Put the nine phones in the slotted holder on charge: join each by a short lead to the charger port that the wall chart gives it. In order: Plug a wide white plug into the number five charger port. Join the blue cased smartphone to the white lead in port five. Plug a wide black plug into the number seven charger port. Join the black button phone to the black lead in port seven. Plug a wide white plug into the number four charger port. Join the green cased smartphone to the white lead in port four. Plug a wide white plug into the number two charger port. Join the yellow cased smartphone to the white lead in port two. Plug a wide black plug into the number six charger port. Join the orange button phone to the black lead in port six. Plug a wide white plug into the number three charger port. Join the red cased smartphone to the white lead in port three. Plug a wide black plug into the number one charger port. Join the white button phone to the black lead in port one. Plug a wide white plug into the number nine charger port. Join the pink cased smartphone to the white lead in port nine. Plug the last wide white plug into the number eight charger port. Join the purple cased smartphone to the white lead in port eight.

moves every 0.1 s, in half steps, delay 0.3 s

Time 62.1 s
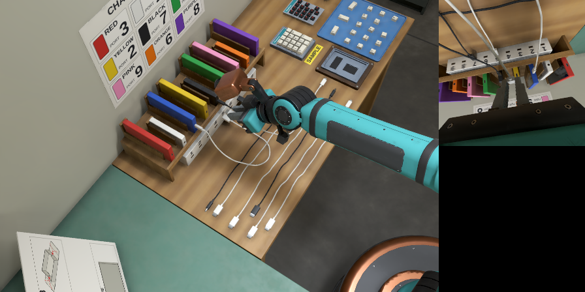C561 R496768420437566541445500416015

R484578509
R486560509
R488538508
R493520505
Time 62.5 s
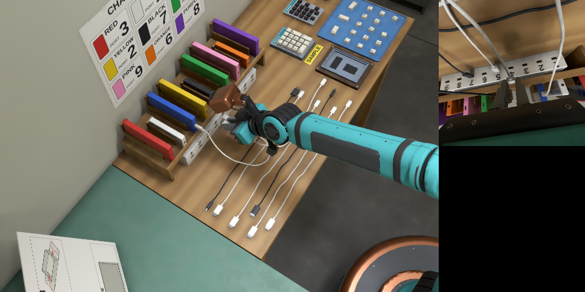C561 R492785422438566543444500417015

hold
hold
hold
hold
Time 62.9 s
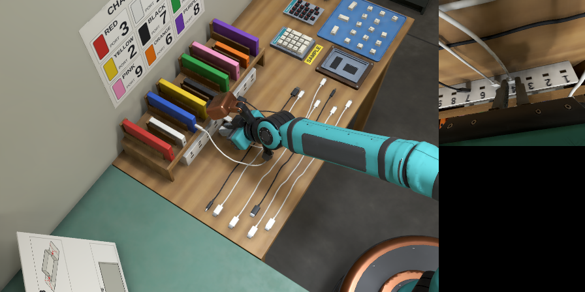C561 R490793423438566542444500417015

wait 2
R500498502
R495500505498500500500
R493500507
R493498505
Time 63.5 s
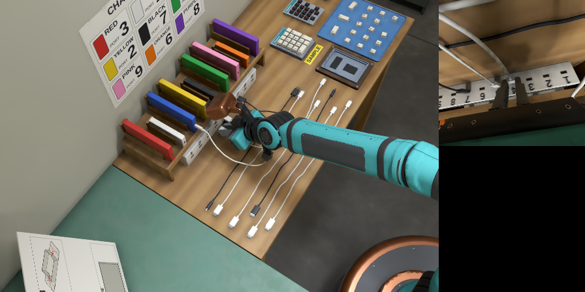C561 R490793424438566542444500417015

R493496505
R491496504
R491498506
R491498506
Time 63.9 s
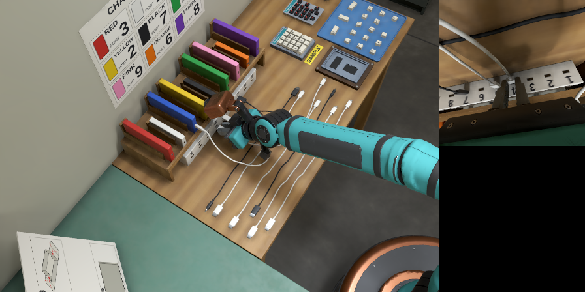C561 R489793425438566542444500417015

R488498508
R488498508
R491498506
hold
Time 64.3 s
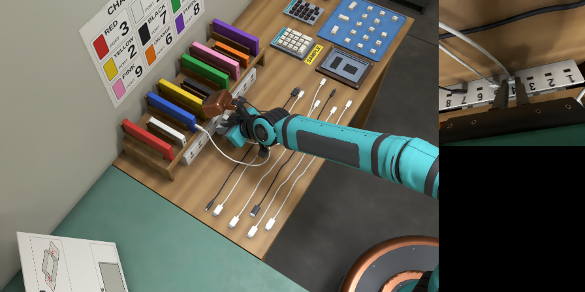C561 R487793426438567541444500417015

hold
R500498500
R502498498
hold
R502498498
hold
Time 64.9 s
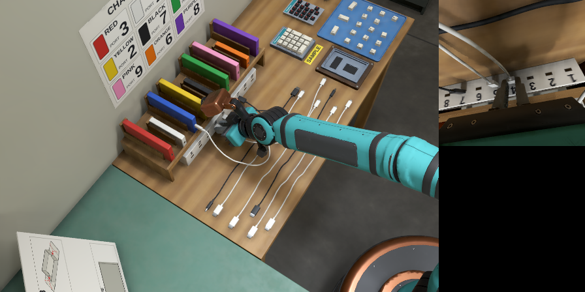C561 R487793426438567541444500417015

R502498498
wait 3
R502498498500500500514
R502498498500500500508
hold
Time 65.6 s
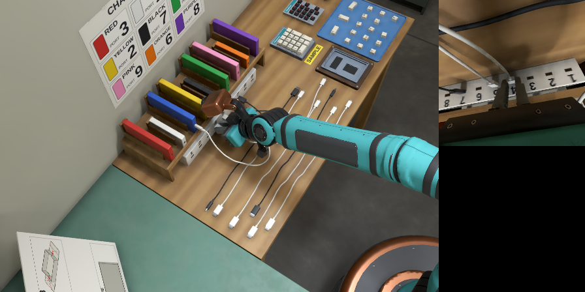C561 R487793426438566542444500417016

hold
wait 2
R519476486502500502500
R540454473504502503500
R559424463505502507500
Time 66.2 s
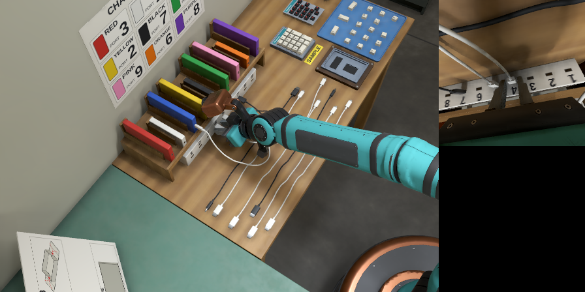C561 R487793426438566542444500417023

R565412462502506509495
R575408481496512507500
R585416503491522504500
R588434530485532501500
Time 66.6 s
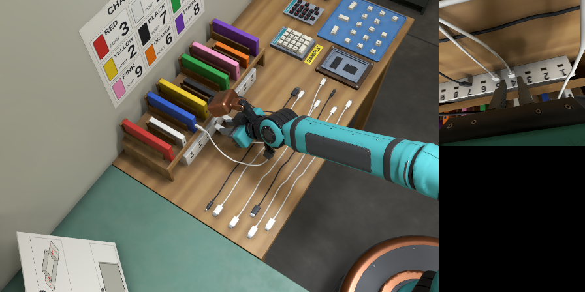C561 R496782420436563544443499418022

R583452545482538498500
R577464552483540494500
R573470553485542495500
R571474553489544494500
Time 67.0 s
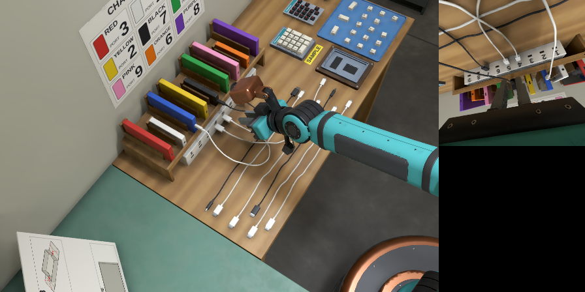C561 R509770422441564549432493427018

R569476553491546494500
R567480550495546495500
R565484550497546495500
R562488547499546494500
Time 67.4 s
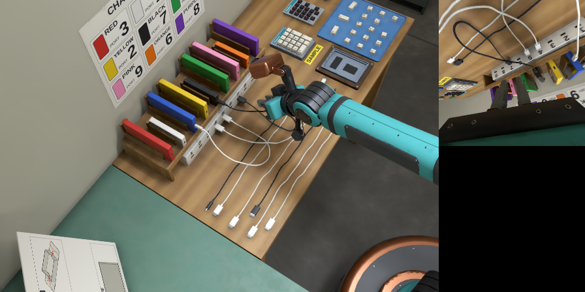C561 R524765433459572557413489452018

R560494547501546494500
R558496546505546495500
R558500546507546495500
R556504546509544496500
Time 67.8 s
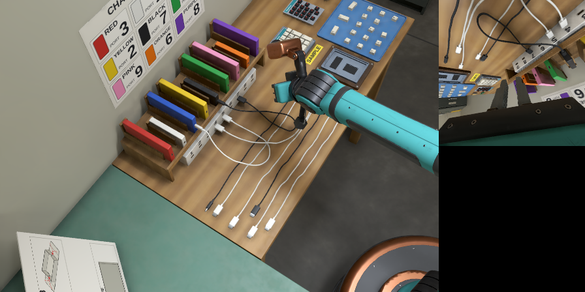C561 R536763442479574564403491478018

R556508544511544496500
R554512544513544495500
R554514544515544495500
R554520546517542495500
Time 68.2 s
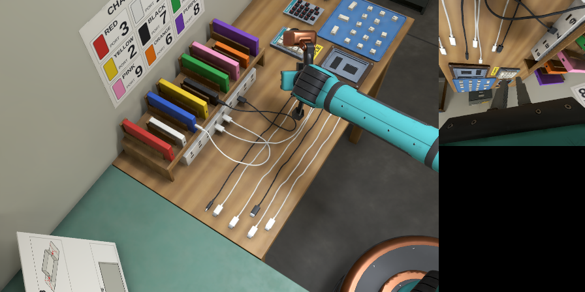C561 R546763450499571571400493506018

R554526544519540496500
R555546540518536491500
R554562535516532489500
R545578528508524489500
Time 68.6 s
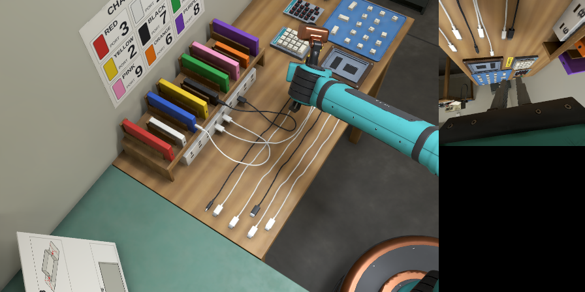C561 R556767459520563575405493531018

R535580517500516490500
R523566509496510491500
R514546503497506493500
R508522500
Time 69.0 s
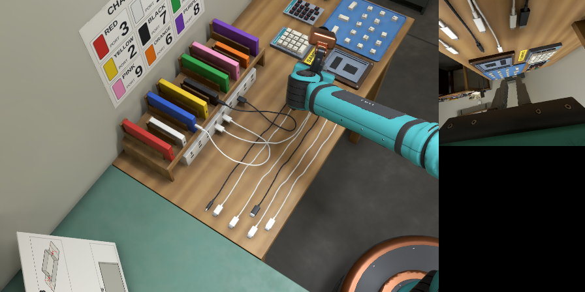C561 R564778464535557575411495545018

R504508499
R500500498
hold
hold
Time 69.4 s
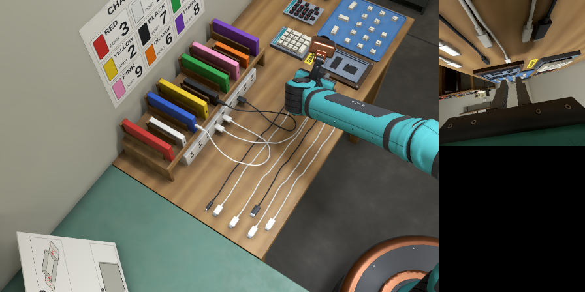C561 R567786465539557572412499548018

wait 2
R504516503500502498500
R506536509
R508548512498502498500
R508544510
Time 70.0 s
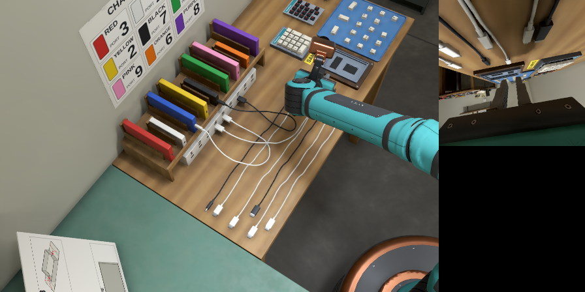C561 R566786465540557572412499548018

R507534506
R504526503
R502516502
R502508500
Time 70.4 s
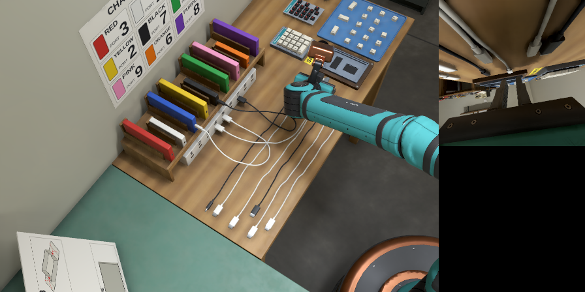C561 R568795467541557571413501549018

hold
hold
hold
R500498498500500500482
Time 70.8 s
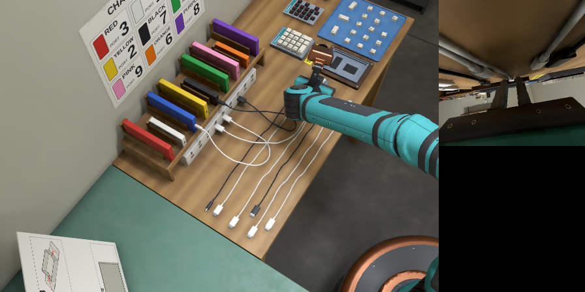C561 R568798468541557571413501549018

hold
hold
hold
hold
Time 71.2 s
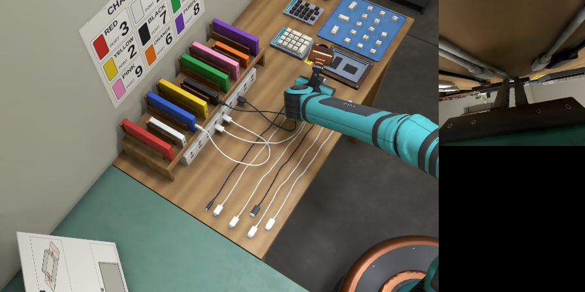C561 R568798468541557571413501549011

hold
R500460488504496509500
R499424473509492518500
R502412451513486527500
R501432437512480531500
R500454429509474535500
R501464425507472534500
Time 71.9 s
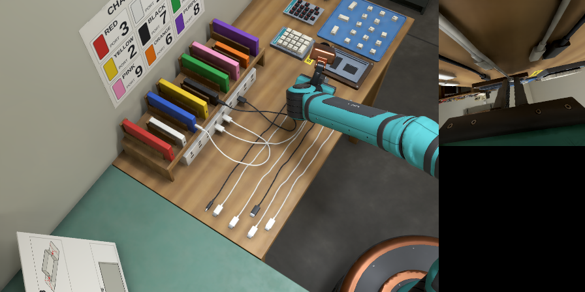C561 R568790465535557574412493547011

R502468421505472536500
R500468420505474536500
R496468420505474536500
R493468421505472536500
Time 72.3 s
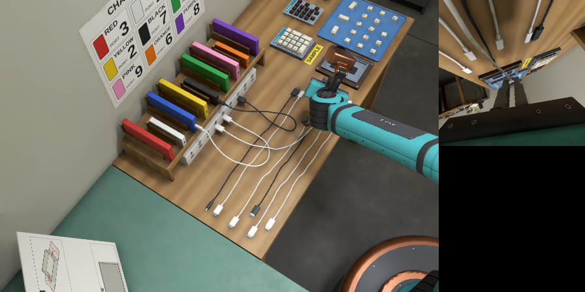C561 R568781451508557582409469530011

R489468422505472536500
R487468422505472536500
R483468423505472534500
R479466424503470533500
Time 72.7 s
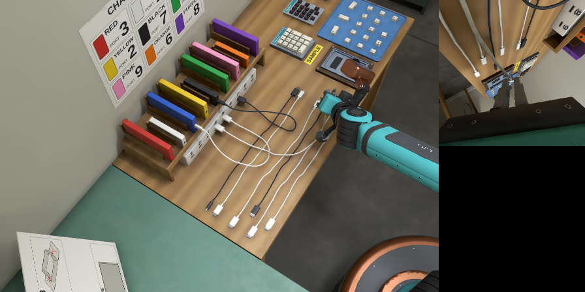C561 R567776438484553583414451515011

R472466427503470533500
R467468432501468533500
R458472445500468533500
R451478458496466532500
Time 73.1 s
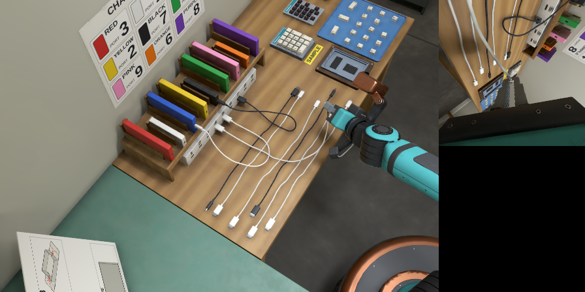C561 R563771424459545579425433499011

R441484478492466531500
R436488495490466529500
R432494513486468528500
R430498525484468527500
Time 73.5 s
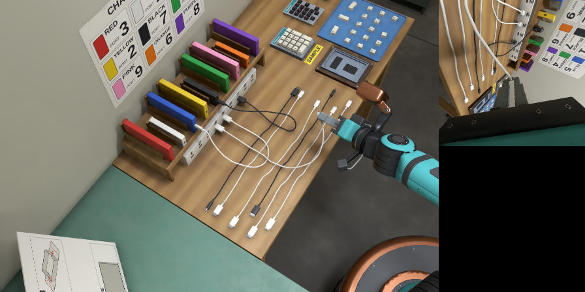C561 R555766414436535568442420486011

R429504537482468527500
R428506545482468527500
R427508550480468527500
R426508552481468525500
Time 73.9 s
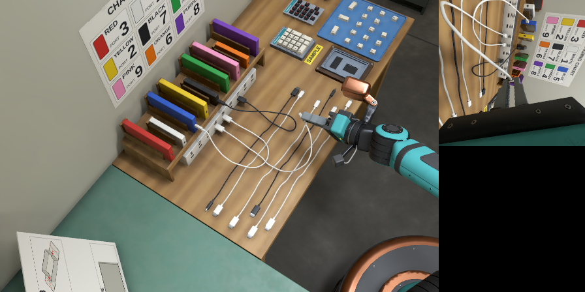C561 R543765416418527551460410484011

R428510553483468525500
R430510553483468525500
R430510553482468527500
R430510553483468525500
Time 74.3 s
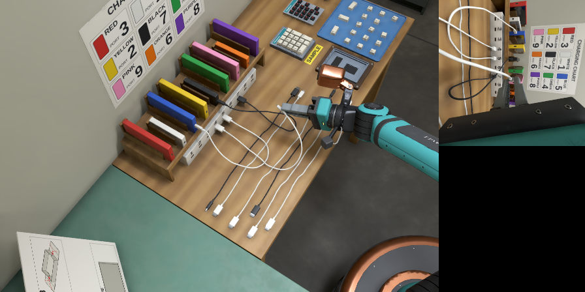C561 R529767426406518530478403489011

R431512549485472522500
R431512547491478514500
R437512540496488509500
R446510534499494504500
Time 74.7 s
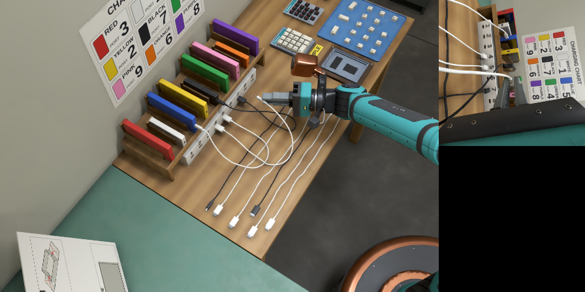C561 R516769436401505509495400497011

R458508526
R469504520
R482502511
hold
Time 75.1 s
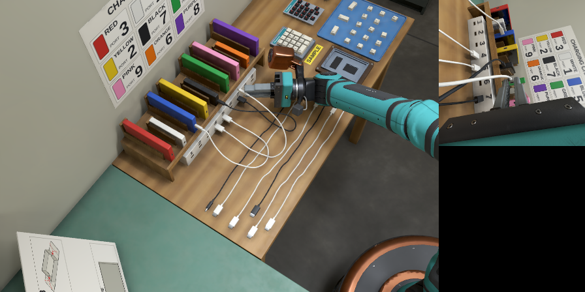C561 R504772444400500501500400500011

hold
hold
hold
hold
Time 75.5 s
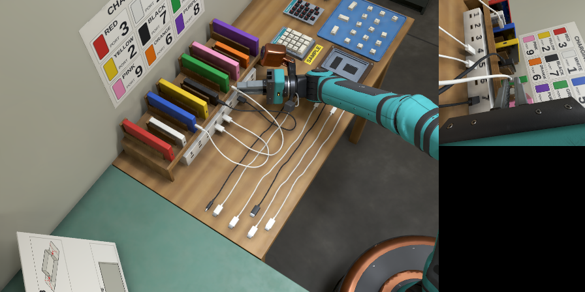C561 R501772446400500501500400500011

hold
R496500499
R491500502
R489500504
R491498504
R493498505
R491496504
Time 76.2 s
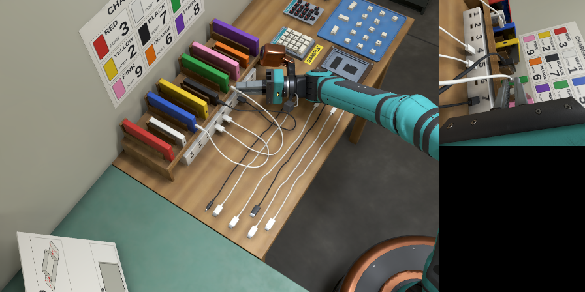C561 R500773446400500501500400500011

R491496504
R489496506
R486498507
R486498507
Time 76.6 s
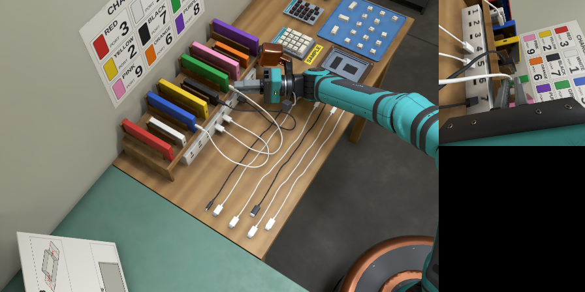C561 R499773447400500500500400500011

hold
hold
R496498499
R501498496
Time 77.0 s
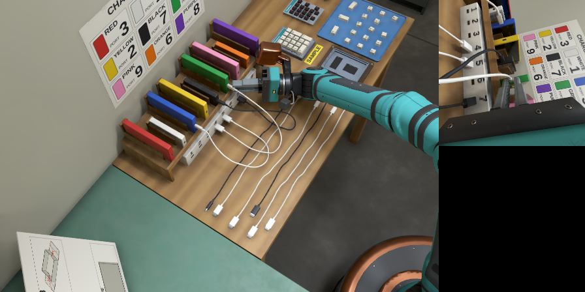C561 R498773448400500500500400500011

hold
hold
R500496498500500500500
hold
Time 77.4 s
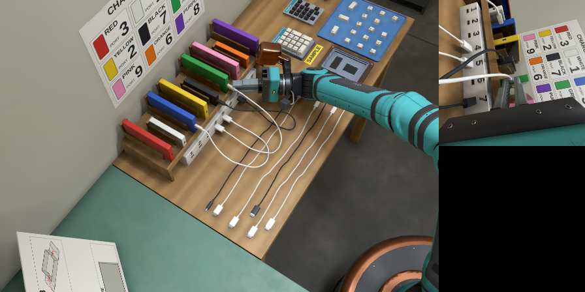C561 R498773448400500501500400500011

hold
hold
R501496496500500500514
R501496496500500500508
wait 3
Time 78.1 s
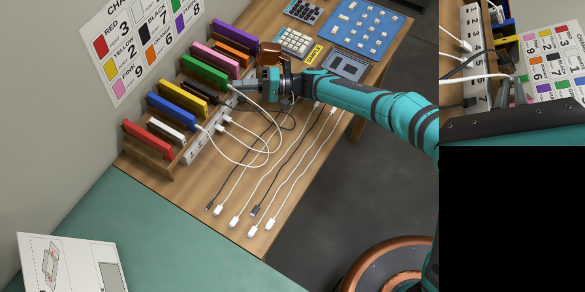C561 R498773448400500501500400500021

hold
R529496498
R556490497
R569458490504498501500
R562426478508494500500
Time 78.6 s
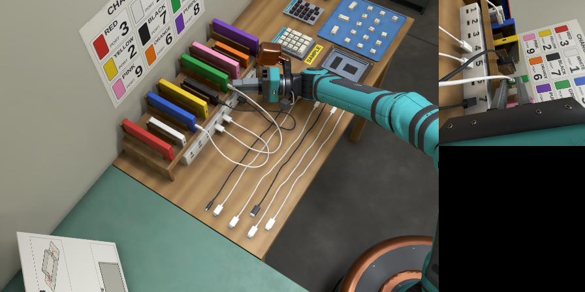C561 R501773448400500501500400500019

R542414462518488500500
R525424448528482502505
R508452438534476503500
R499476434536474503500
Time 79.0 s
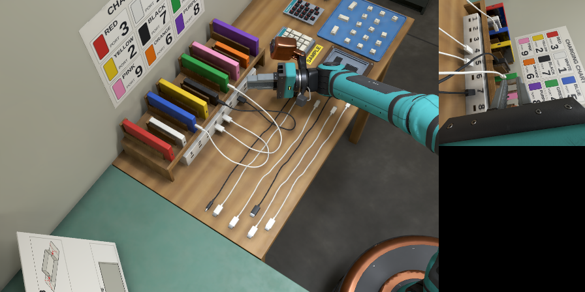C561 R510763444400500497500400495019

R493492433536474501500
R491500435536474501500
R489504434536472503500
R489504434536472503500
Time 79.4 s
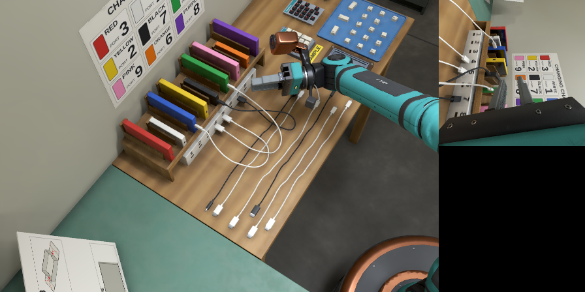C561 R511757432402502481504405470024

R489504434538472504500
R489504434538474502500
R489506434536474501500
R487506434536474501500
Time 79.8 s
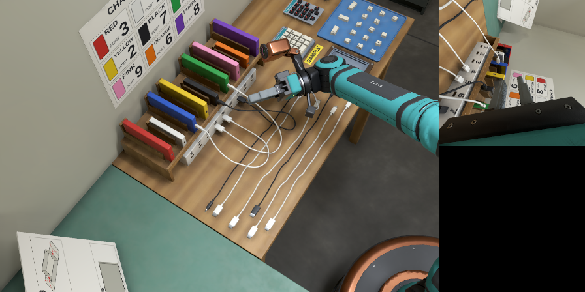C561 R508758420407507465513414450024

R486506436536472503500
R484504436536472503500
R484506438536474501500
R484506438536474501500
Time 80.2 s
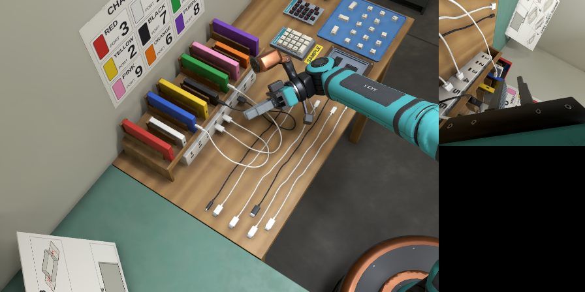C561 R506759410412514454522427436024

R482506437538474502500
R480508439536472503500
R480508439536474503500
R477510440536474501500
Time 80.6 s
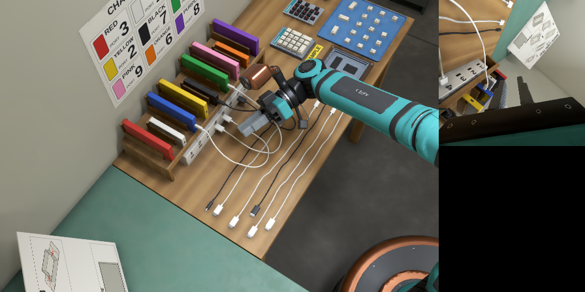C561 R503761399421526445534443425024

R477508440536474501500
R475510440536474501500
R475510442536474503500
R473510442538474504500
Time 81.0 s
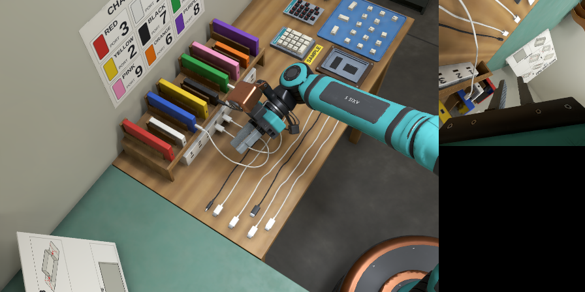C561 R498763388430538439548462421024

R475514442538474502500
R473524440536474501500
R475540440535476501500
R477558444530478502500
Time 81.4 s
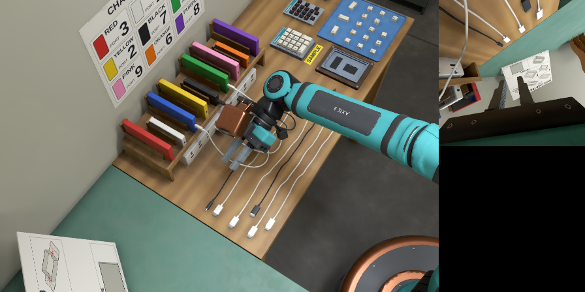C561 R493766376441554440563485424024

R483574454524482503500
R489580465514488501500
R494566478508494500500
R499546485
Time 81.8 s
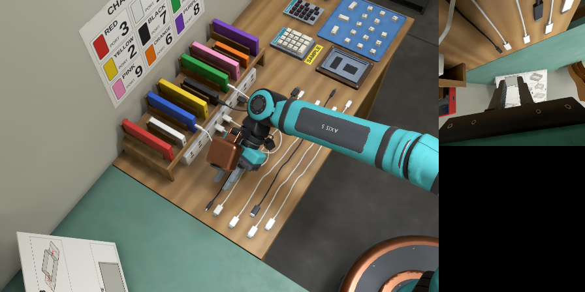C561 R489776367448563443572497431024

R502522492
hold
hold
hold
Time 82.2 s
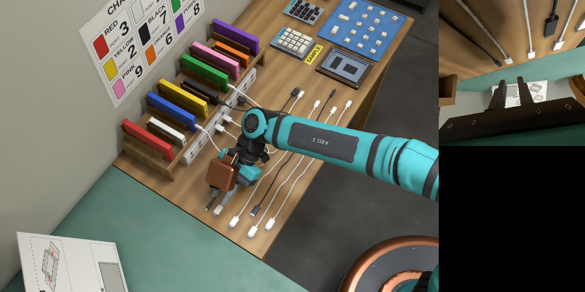C561 R488786364450566444574500433024

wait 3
R497516495502502500500
R493536493
R492548490502504502500
R491546492
R495536493500502500500
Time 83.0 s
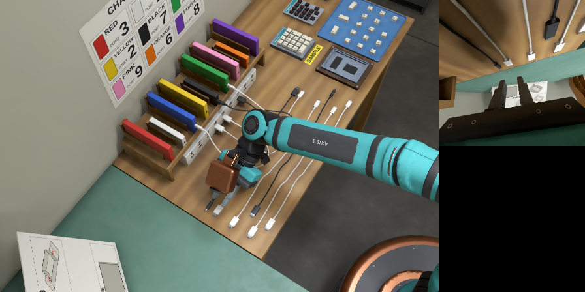C561 R487788364449566445574500432024

R497526495
R499516496
R501508496
hold
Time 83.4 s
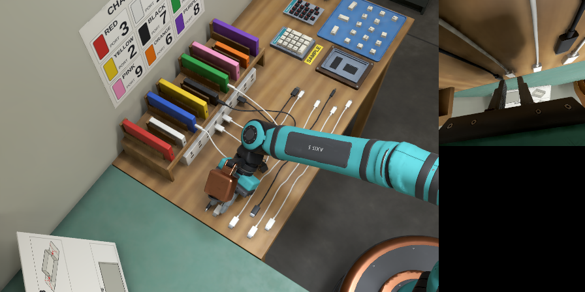C561 R486796362448566445573501431024

R502500500
R502498500500500500476
hold
hold
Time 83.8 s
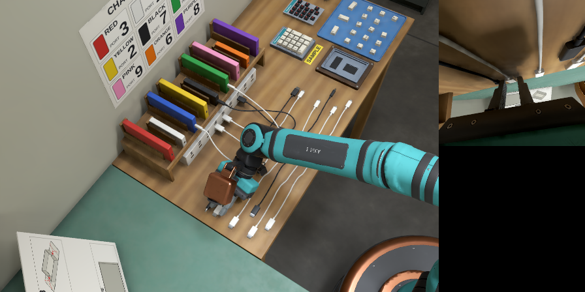C561 R485798362448566445573500431024

hold
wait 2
R502470502503504507500
R501444504505508513500
R502432511506518522500
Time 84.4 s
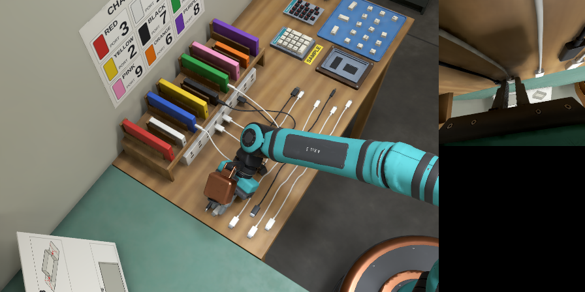C561 R486798362448566445573501431015

R499442516505524527500
R498454520504530529500
R498462522505532527500
R499468524503534525500
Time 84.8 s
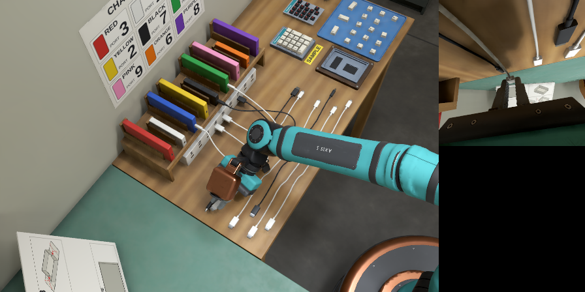C561 R485787365434559454564512424015

R499472526503536523500
R498474528504538521500
R501474527504538519500
R500472529504538519500
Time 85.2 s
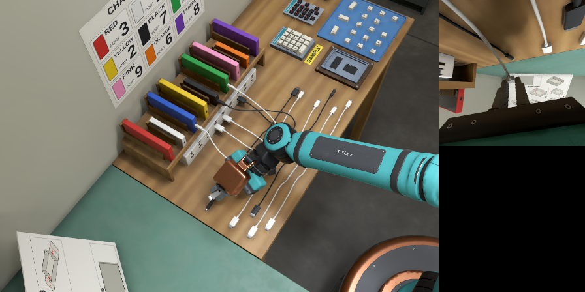C561 R485782369419550469546521414015

R500472529505540517500
R498472530504540513500
R498470530502542511500
R497468534502542509500
